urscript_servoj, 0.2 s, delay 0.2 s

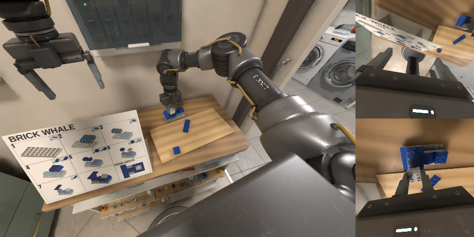R joints 100 18 -116 72 -71 16 -45, 621 -213 90, -1 0 -100, 16 -99 0, 30. L joints 156 -1 -146 96 -27 61 -172, 498 102 401, 0 0 -100, 0 -100 0, 110. Torso joints 744. Head -24 48. Camera 123 -32 598, 61 -27 -74, -41 -91 0
servoj([1.7416, 0.3119, -2.0279, 1.2518, -1.2353, 0.2854, -0.7796]) # right
rq_move(184) # right
servoj([2.7151, -0.0093, -2.5553, 1.6712, -0.4697, 1.0571, -3.0103]) # left
rq_move(0) # left
set_torso([0.744])
set_head([-0.4187, 0.8335])

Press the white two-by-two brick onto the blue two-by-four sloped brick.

servoj([1.6976, 0.2310, -2.0416, 1.0522, -1.2375, 0.3139, -0.7230]) # right
rq_move(210) # right
servoj([2.7136, -0.0082, -2.5571, 1.6692, -0.4692, 1.0581, -3.0126]) # left
